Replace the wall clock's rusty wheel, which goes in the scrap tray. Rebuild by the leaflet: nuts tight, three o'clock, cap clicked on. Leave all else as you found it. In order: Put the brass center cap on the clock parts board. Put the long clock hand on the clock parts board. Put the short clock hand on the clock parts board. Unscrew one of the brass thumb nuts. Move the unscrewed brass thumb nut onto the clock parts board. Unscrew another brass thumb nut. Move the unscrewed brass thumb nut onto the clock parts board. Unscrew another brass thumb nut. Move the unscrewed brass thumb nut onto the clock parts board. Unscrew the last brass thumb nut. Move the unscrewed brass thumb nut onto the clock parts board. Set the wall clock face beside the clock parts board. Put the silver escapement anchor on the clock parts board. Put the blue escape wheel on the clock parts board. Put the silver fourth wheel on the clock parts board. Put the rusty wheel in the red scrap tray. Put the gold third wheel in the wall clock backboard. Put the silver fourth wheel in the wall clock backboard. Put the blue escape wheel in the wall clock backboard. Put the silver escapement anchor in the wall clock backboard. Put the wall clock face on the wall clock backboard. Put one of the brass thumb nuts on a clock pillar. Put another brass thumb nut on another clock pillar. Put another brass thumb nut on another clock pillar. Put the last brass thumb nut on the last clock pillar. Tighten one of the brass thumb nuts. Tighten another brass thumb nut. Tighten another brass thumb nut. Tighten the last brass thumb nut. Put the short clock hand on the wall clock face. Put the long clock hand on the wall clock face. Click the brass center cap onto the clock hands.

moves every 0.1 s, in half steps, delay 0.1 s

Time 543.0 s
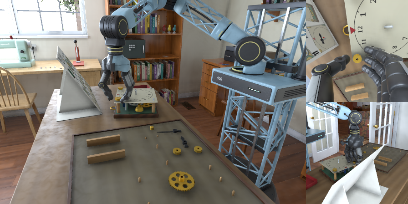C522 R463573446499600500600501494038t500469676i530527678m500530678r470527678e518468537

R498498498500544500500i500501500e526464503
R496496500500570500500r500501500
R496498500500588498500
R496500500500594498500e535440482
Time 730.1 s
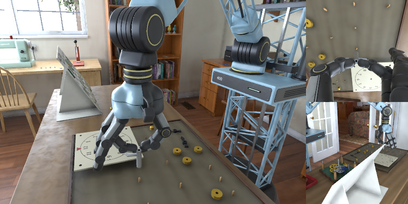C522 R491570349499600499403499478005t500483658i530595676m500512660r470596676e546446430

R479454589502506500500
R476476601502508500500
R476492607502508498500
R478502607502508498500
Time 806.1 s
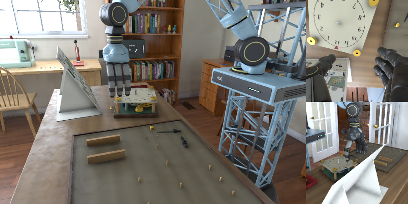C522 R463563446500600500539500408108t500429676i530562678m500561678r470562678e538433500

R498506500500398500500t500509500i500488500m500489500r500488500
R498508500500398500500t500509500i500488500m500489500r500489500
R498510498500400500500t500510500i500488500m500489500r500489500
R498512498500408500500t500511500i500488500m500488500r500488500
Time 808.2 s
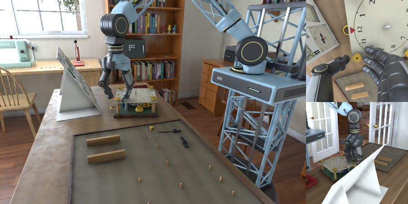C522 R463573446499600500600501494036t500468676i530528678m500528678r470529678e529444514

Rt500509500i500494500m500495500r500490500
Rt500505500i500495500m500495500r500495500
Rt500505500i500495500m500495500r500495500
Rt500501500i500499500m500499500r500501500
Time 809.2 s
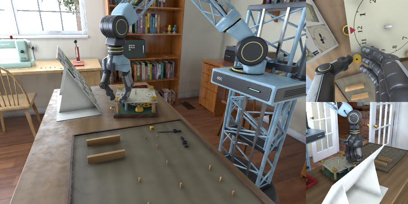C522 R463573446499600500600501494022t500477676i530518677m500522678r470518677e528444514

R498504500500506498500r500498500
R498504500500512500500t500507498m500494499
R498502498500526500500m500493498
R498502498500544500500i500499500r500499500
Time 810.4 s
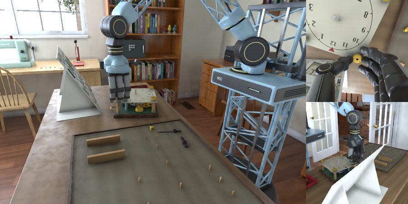C522 R463573446500600500531500405021t500478676i530515677m500522678r470515677e534437499

R498504498500606500500
R498504498500606500500
R498504498500606500500e534472470
R496504498500604500500
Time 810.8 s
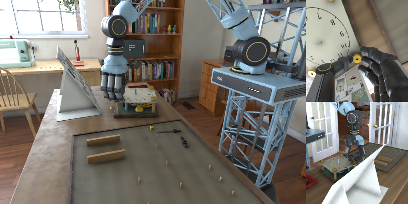C522 R463573446499600500459500409021t500478676i530515677m500522678r470515677e537434490

R496504498500604500500
R496502496500606500500
R496502498500606500500
R496504498500606500500
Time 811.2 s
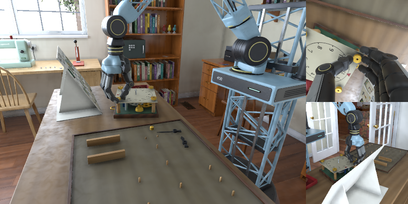C522 R463573446500600500408500460021t500477676i530515677m500522678r470515677e539432482

R496504498500604500500
R496504498500604500500
R496504498500606500500
R496504498500606500500
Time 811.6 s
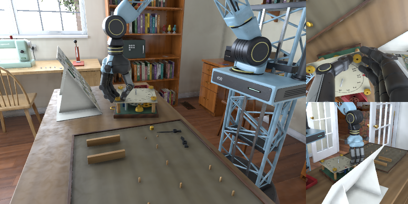C522 R463573446500600500405500531021t500477676i530515677m500522678r470515677e542431473

R496504500500606500500
R496504500500604500500e534484474
R496504500502604500500
R496504500502604500500
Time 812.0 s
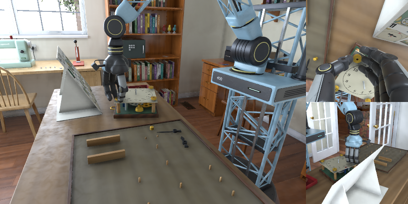C522 R463573446500600499451501587021t500478676i530515677m500522678r470515677e544431465

R496504500502606500500
R496504500500606500500
R496504500500606500500e532488474
R498504500500602500500t500505498m500494498
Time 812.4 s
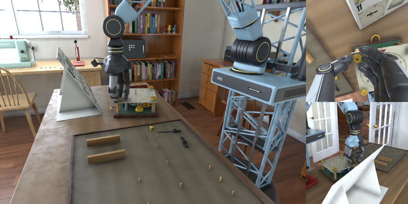C522 R463573446500600499523501597021t500478676i530515677m500522678r470515677e547432457

R498502502500588500500t500502499m500498499
R498502500500570500500t500499500m500501500
R498504500500542500500i500501500r500501500
Rt500499500i500502500m500501500r500502500
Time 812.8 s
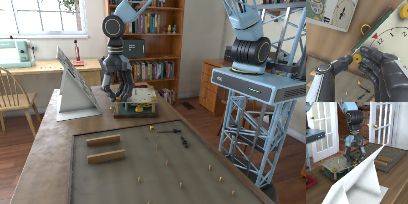C522 R463573446499600499576501565023t500477676i530515677m500523678r470515677e549434450

R496504500502502498500t500499500m500501500
Rt500497500i500504500m500503500r500504500
Rt500493500i500509501m500506500r500509501
Rt500493500i500511501m500506500r500511501
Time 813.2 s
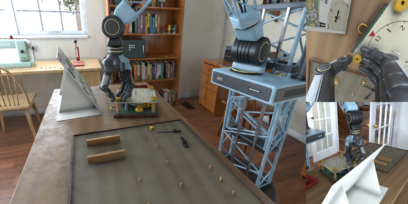C522 R463573446500600500580500560026t500475676i530518677m500525679r470517677e549434449

Rt500495500m500504500
Rm500501500r500505500
R498502500500492500500i500502500r500503500
R498498500500472500500
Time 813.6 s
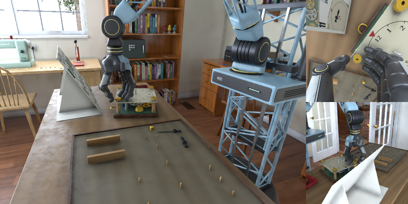C522 R463574446500600500580500560037t500469676i530528678m500530679r470527678e549434449

R498496500500448500500
R498498500500422500500
R498500500500404500500
R498500500500396500500
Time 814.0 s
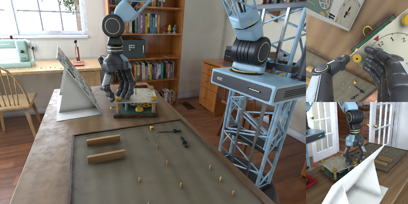C522 R463573446500600500556500583037t500469676i530529678m500530679r470529678e548433453

R496500500500396500500
R496502498500396500500
R496504498498396500500
R498504500498398498500e509478559
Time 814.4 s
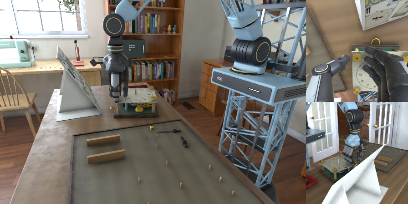C522 R463572446499600500487500599037t500469676i530529678m500530679r470529678e546431460

R498502500500398498500
R498502500500396500500
R498502498500396500500
R498504500500396500500
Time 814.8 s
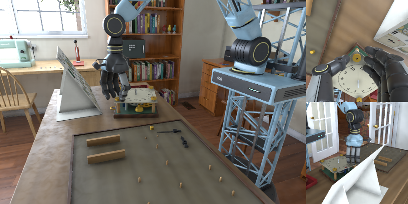C522 R463572446500600500424500565037t500469676i530529678m500530679r470529678e544431469

R496504500500396500500
R498504498500396500500
R498502500500398498500
R498504500500398498500
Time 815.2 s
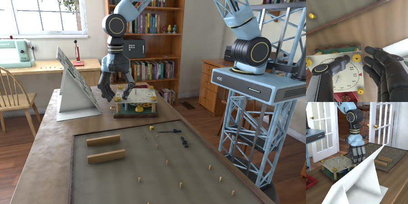C522 R463572446499600500400499498037t500469676i530529678m500530679r470529678e542431477

R496504500500396498500e507488554
R498504500500396500500
R498504500500398500500
R498504498500398500500
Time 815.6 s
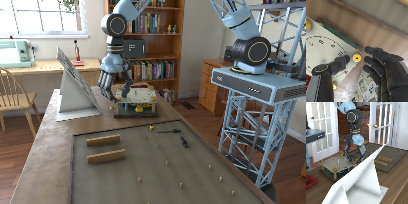C522 R463572446499600500427500432037t500469676i530529678m500530679r470529678e539432485

R496502498500396498500
R496502500500396498500
R498504500500396498500
R498506498498396500500
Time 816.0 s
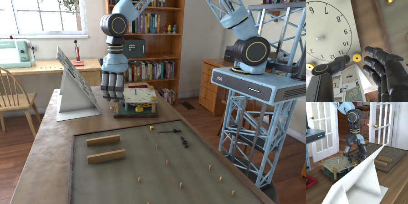C522 R463572446500600501491501400037t500469676i530529678m500530679r470529678e536434493

R498504498498398500500e507498558
R498504500500398500500
R496504500500396500500
R496506498500396500500t500501500i500499500m500498500r500499500
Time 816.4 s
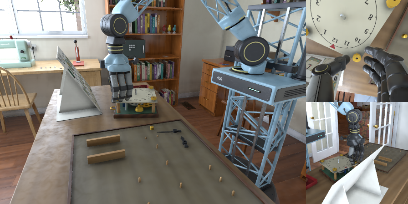C522 R463572446500600500559500419037t500469676i530529678m500530679r470529678e533437503

R498508500500404500500t500505500i500495500m500494500r500495500
R498508500500416500500t500508500i500492500m500491500r500492500
R498508498500436500500t500505500i500495500m500494500r500494500
R496506498500456500500t500505500i500495500m500494500r500495500
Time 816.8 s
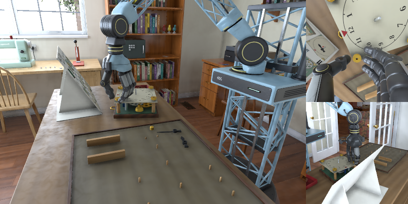C522 R463573446499600500597501474029t500472676i530525678m500525679r470525678e530442511

R496506498500476500500i500499500m500498500r500499500
Rt500503499i500499500m500497499r500499500
Rt500505498i500498499m500496498r500498499
Rt500507498i500497499m500495498r500497499
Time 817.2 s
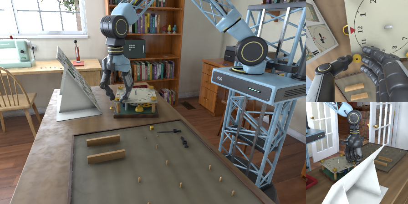C522 R463573446499600500600501495022t500476676i530521678m500522679r470521678e528444513

Rt500506498
R498502500500502500500t500506498i500497499m500493498r500497499
R498502500500508500500t500506498
R498504500500520498500
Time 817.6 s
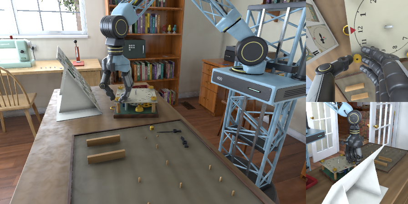C522 R463573446499600500600501494021t500478675i530519677m500522678r470519677e528444513

R498504498500538498500e526474497
R498504500500558500500
R498502500500580500500
R498502498500594500500
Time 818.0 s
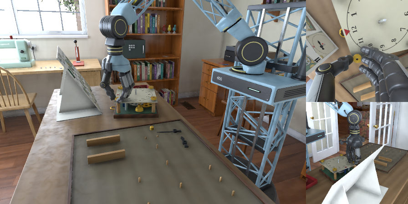C522 R463574446500600500595500470020t500478675i530517677m500522678r470518677e529442511

R498504498500602500500
R500504498500604500500
R498502498500606500500
R498502498500606500500
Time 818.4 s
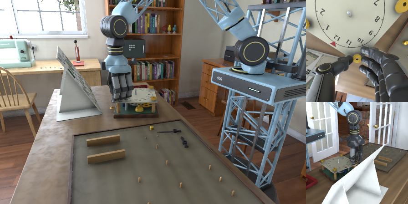C522 R463573446499600500555500416020t500478675i530517677m500522678r470517677e533438502

R498502498500606500500
R498504498500606500500e536470468
R498504498500606500500
R498504498500604500500
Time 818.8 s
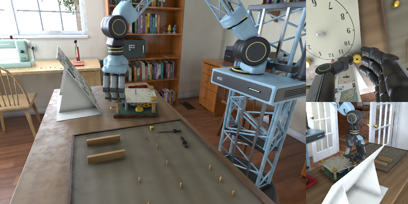C522 R463573446499600500483500401020t500478675i530517677m500522678r470517677e536434492

R498502498500604500500
R496502498500606500500
R496502498500606500500
R496504498500606500500
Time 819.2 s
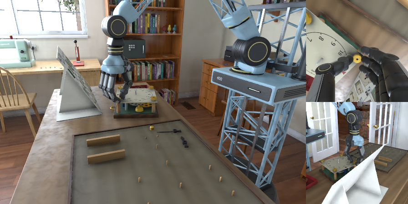C522 R463573446500600500421500438020t500478675i530517677m500522678r470517677e539432484

R496504498500606500500
R496504498500606500500
R496504498500604500500
R496502498500604500500
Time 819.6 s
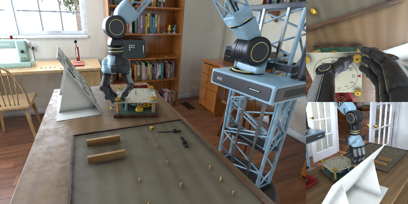C522 R463573446500600500400500508020t500478675i530517677m500522678r470517677e541431475

R496502500500606500500e533482476
R496504500500606500500
R496504500500606500500
R496504500502606500500
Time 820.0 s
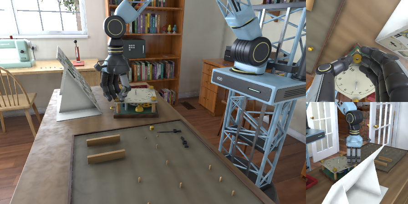C522 R463573446500600499432500573020t500478675i530517677m500522678r470517677e544431468

R496504500502606500500
R496504500500604500500
R498504500500604500500
R498504500500606500500
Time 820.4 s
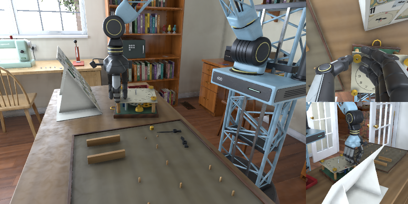C522 R463574446500600499499501600020t500478675i530517677m500522678r470517677e546432459

R498504500502606500500
R498504500502594498500t500503499m500497499e529488476
R496504500500576498500t500499500m500500501
R496504500500550500500i500501500m500501500r500501500
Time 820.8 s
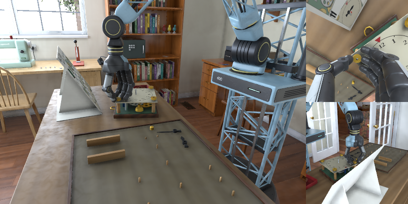C522 R463574446500600500565500576020t500478675i530517677m500522678r470517677e548434451

R498504500t500499500
Rt500499500i500502500m500501499r500502500
R498504500500500500500t500498500i500503500m500502500r500503500
Rt500494500i500507500m500506500r500506500
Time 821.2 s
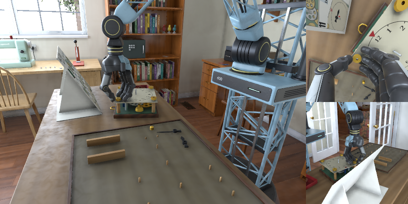C522 R463574446500600500580501560023t500476676i530518677m500523678r470518677e549434449

Rt500491500i500509501m500507500r500508501
Rt500494500r500508501
Rt500497500i500505501
R498502500500496500500
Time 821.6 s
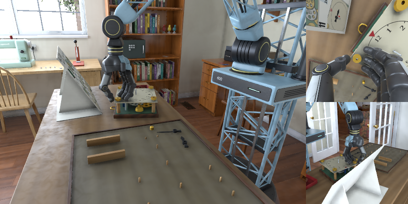C522 R463574446500600499580501560036t500469676i530526677m500529678r470526677e549434449

R498500500500478500500m500499500
R496498500500456500500
R496496500500428500500
R496498498500408500500
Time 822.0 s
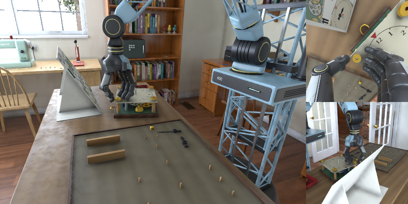C522 R463573446499600499571501571037t500469676i530528678m500529678r470528678e549433450

R498498500500398500500
R498502500500398500500
R498502500500396500500
R498504498500396500500
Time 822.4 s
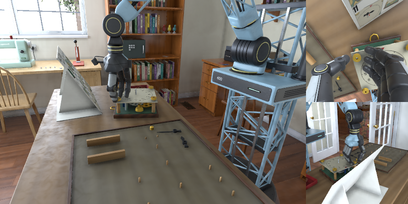C522 R463572446499600500511500599037t500469676i530528678m500529678r470528678e547431458

R498502498500396500500
R498504500500398498500
R496502500500396498500
R496504500500396500500
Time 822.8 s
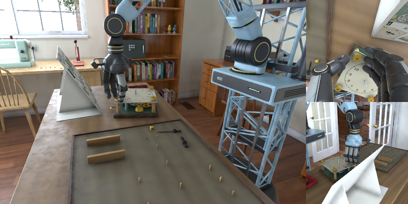C522 R463572446500600500442500581037t500469676i530528678m500529678r470528678e545431466

R498502500500396500500
R500502500500398500500e511482555
R496502500500398500500
R496504500500396500500
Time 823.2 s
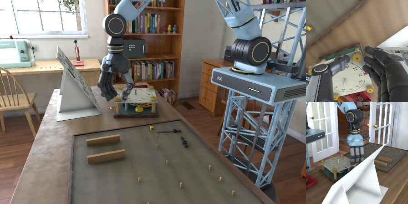C522 R463572446499600500402499522037t500469676i530528678m500529678r470528678e543431474

R498504498500396498500
R498504498500396498500
R498504500500398498500
R498504500500398500500
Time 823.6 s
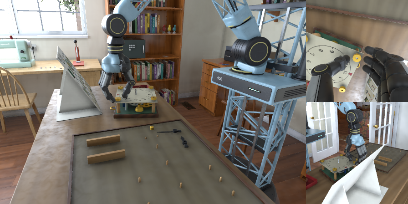C522 R463572446500600500413500451037t500469676i530528678m500529678r470528678e540431482

R498504498500396500500
R496502500500396500500
R496502500500396498500
R498504500500396498500e507496556
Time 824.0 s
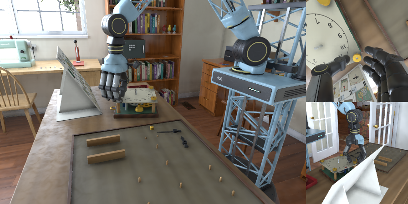C522 R463572446499600500467500405037t500469676i530528678m500529678r470528678e538433490

R498504498500396500500
R496504500498398500500
R498502498500398500500
R498506500500396498500
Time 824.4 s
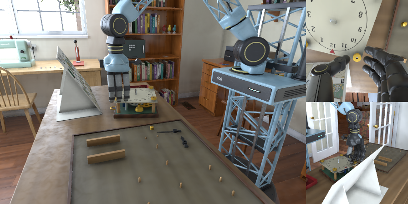C522 R463572446499600500547500412037t500469676i530528678m500529678r470528678e534437501

R498506498500396500500
R496508498500402500500t500503500i500497500m500496500r500498500
R498508498500412500500t500507500i500494500m500493500r500494500
R496508498500428500500t500510500i500490500m500495500r500491500e505504546
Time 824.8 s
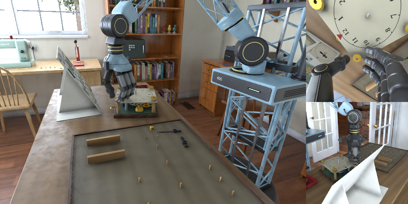C522 R463573446499600500590501456036t500469676i530528678m500528678r470528678e531440507

R496508500500450500500t500505500i500496500m500495500r500496500e510498539
R498506500500472500500t500505500i500496500m500495500r500496500e515490525
R498504498500488498500t500501500i500501500m500499500r500501500
Rt500503499i500499500m500498499r500499500
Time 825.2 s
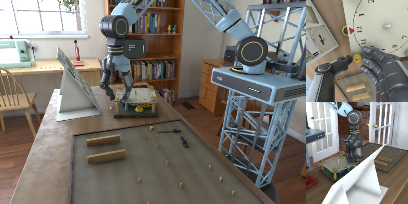C522 R463573446499600500600501493023t500476676i530521678m500523678r470522678e528444513

Rt500507497i500498499m500497498r500498499
Ri500497499r500497499
Rt500507498i500497499m500495499
R498504500500506500500r500498500
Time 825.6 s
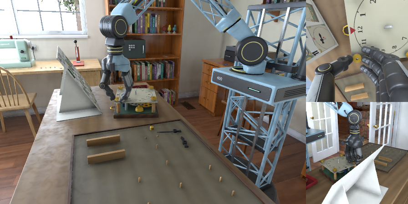C522 R463573446500600500600500495021t500477675i530519677m500522678r470520677e528444514

R498502500500514500500
R498502498500532500500i500499500
R498504498500552500500r500499500
R500504500500574500500t500506498i500498500m500494498
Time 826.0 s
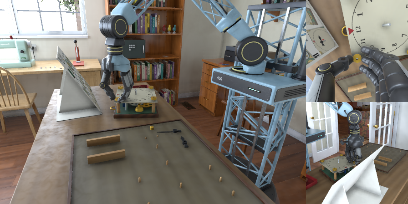C522 R463573446500600500599500484021t500478675i530518677m500522678r470518677e528443512

R500504500500590500500
R500504500500602500500
R498504498500606500500
R498502498500606500500
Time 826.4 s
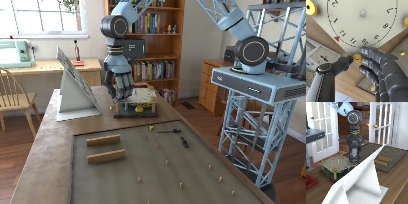C522 R463573446500600500573500432020t500478675i530516677m500522678r470517677e532439504

R498504498500606500500
R498504498500606500500
R498504498500606500500
R498502498500606500500
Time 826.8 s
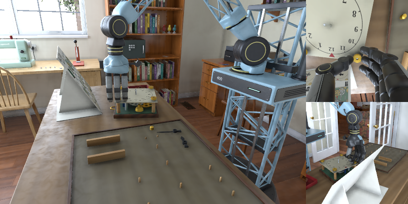C522 R463573446499600500508500400020t500478675i530516677m500522678r470517677e535435495

R498502498500606500500t500506498
R498504498500606500500e536474472
R498504498500606500500
R496504498500606500500
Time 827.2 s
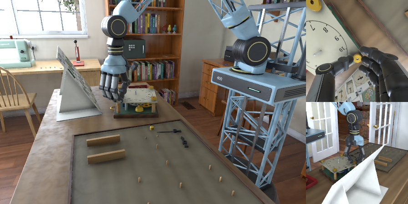C522 R463573446500600500438500421020t500478675i530516677m500522678r470517677e538433486

R496502496500604500500
R496504498500604500500
R496504498500606500500
R496504498500606500500
